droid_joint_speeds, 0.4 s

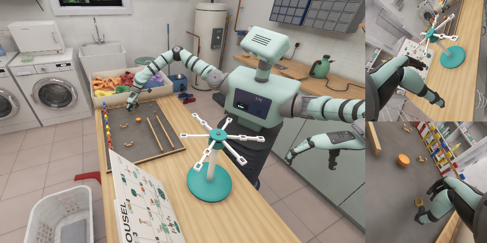R joints 53 114 -78 87 158 -32 -41, 428 -611 25, 2 0 -100, 100 9 2, 21, tips 13 16 90, 14 63 91, 5 37 63. L joints -55 134 90 74 164 -96 -9, 503 293 309, 1 1 -100, -47 88 0, 81, tips 13 10 103, 18 -89 104, 3 -90 105. Torso joints 201. Base. Camera 935 231 647, -61 -51 -60, -66 75 2

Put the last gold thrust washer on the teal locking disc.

[0.00, 0.00, 0.01, 0.01, -0.02, 0.01, 0.02, 0.74, 0.000, 0.000, 0.000, 0.000, 0.000, 0.000, 0.000, 0.000, 0.000, 0.00, 0.00, 0.00, 0.00, 0.00, 0.00, 0.00, 0.00, 0.000, 0.000, 0.000, 0.000, 0.000, 0.000, 0.000, 0.000, 0.000, 0.000, 0.000, 0.000, 0.000]
